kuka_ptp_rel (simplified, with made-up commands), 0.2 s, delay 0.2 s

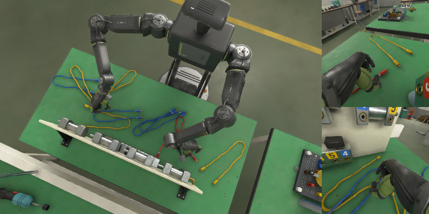R joints 88 72 -103 108 -136 52 -74, 541 -365 910, 29 33 -90, 74 -68 -1, 14, tips 17 27 106, 17 68 107, 6 43 74, -10 41 66, -21 39 59. L joints 92 10 -118 61 -96 107 15, 558 215 892, 35 35 -87, 72 -70 1, 15, tips 18 -26 107, 17 -68 107, 7 -43 74, -10 -40 66, -21 -39 59. Torso joints 403. Base. Camera 649 54 2110, -22 -9 -97, -40 92 0

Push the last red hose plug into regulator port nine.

R: PTP_REL {A1 -0.01, A2 -0.06, A3 -0.01, A4 -0.08, A5 0.03, A6 -0.03, A7 -0.02}
R: GRIP(13.8)
L: PTP_REL {A1 -0.11, A2 -0.13, A3 -0.04, A4 -0.35, A5 -0.05, A6 -0.08, A7 -0.20}
L: GRIP(15.3)
